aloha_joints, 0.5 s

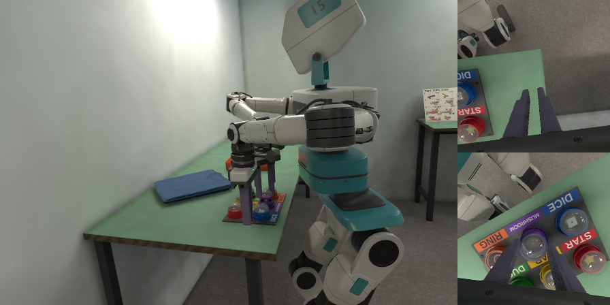R joints 99 14 -102 123 -87 77 -15, 281 -14 64, 0 0 -100, 84 54 0, 51. L joints 106 59 -108 124 -85 82 -135, 370 237 88, 0 0 -100, 32 95 0, 16. Torso joints 317. Base. Camera 415 1025 485, -1 -97 -24, -100 3 -9
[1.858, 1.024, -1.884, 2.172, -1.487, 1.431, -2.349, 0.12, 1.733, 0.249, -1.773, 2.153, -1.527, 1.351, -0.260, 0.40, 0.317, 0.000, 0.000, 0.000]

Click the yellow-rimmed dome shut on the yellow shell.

[1.858, 1.023, -1.884, 2.172, -1.488, 1.431, -2.348, 0.12, 1.721, 0.248, -1.783, 2.149, -1.543, 1.342, -0.263, 0.33, 0.317, 0.000, 0.000, 0.000]
